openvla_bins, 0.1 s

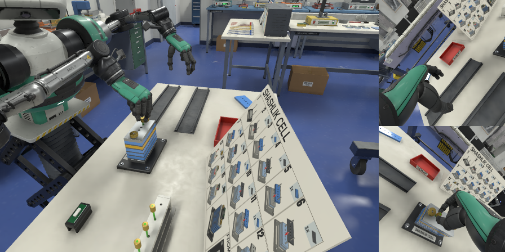R -149 -26 712, 0 84 54, 97 12 -19, 1, tips 15 35 124, 16 58 126, 7 44 66, -10 41 58, -21 40 53. L -38 -235 936, 0 84 53, -84 -29 46, 77, tips 15 -1 124, 24 -93 126, 6 -93 125, -10 -40 66, -21 -39 60. Base. Camera 496, 0 -84 -54

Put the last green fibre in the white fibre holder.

128 118 121 128 128 128 0 128 128 128 128 128 128 128 128 128 128 128 128 128 128 128 128 128 128 128 128 128 205 128 128 128 128 128 128 128 128 128 128 128 128 128 128 128 128 128 128
